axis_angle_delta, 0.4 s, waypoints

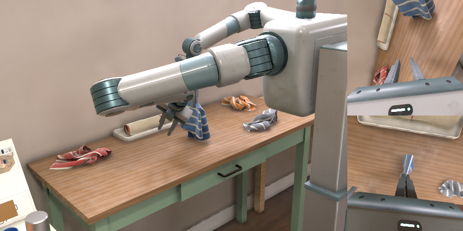R 585 18 1032, 0 1 -100, -1 -100 -1, 3. L 501 249 1004, 61 -13 -78, -74 -44 -50, 34. Base. Camera -718 1181 1622, 73 -59 -34, -64 -77 -4

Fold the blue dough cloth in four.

right position: 0.0 0.0 0.0; gripper: 0.5
left rotation: -0.11 0.82 0.57 0.2
base: 0.0 0.0 0.0
